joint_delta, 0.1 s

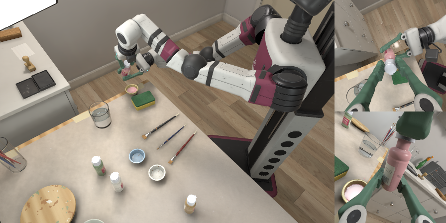R joints 40 7 49 -89 39 -111, 667 -48 95, 70 70 -13, 67 -60 43, 24. L joints 86 -4 37 28 -94 159, 635 -26 183, 22 -36 -91, -81 -58 3, 25. Torso joints 628. Camera 381 719 819, 7 -62 -78, -99 -12 1

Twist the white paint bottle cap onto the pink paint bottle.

R499501503500501504493 L502499484502512497491
